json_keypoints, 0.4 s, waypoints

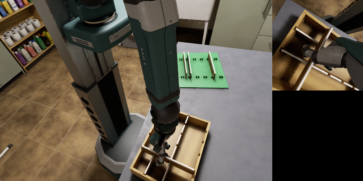R 471 -204 68, 61 -5 -79, -79 6 -61, 0, tips 63 60 104, 21 57 127, 5 40 64. Base. Camera 557 -426 671, -45 51 -73, 82 56 -11
{"arm": {"points": [398.3, -197.9, 163.5, 479.0, -204.7, 74.4, 463.2, -203.4, 62.3], "thumb": [63.4, 59.9, 103.9], "index": [20.8, 56.7, 126.9], "middle": [5.3, 40.2, 63.8]}, "base": [0.0, 0.0, 0.000]}

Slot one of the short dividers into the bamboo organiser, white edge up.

{"arm": {"points": [398.4, -200.1, 194.9, 478.6, -206.8, 105.4, 462.7, -205.6, 93.3], "thumb": [63.7, 59.7, 103.5], "index": [20.8, 57.2, 127.1], "middle": [5.4, 40.2, 63.7]}, "base": [-0.1, 0.0, 0.001]}
